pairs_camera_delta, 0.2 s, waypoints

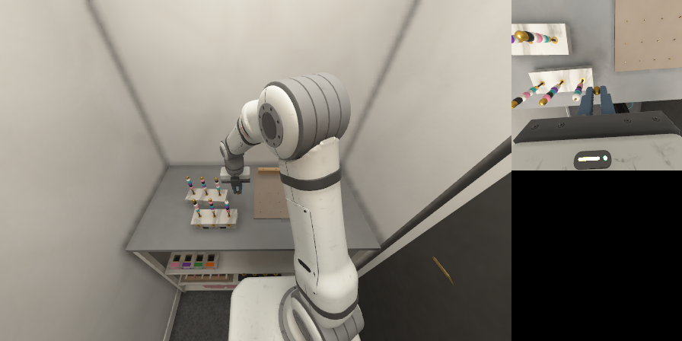R -77 86 731, 1 72 70, 100 -2 1, 12. Base. Camera 1617, 0 -72 -69

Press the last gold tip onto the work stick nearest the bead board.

position x=-35 y=+4 z=-26 rotation rx=-0.2 ry=-0.2 rz=+0.1 grip=-12 | base forward=+0 left=+0 turn_left=+0.0
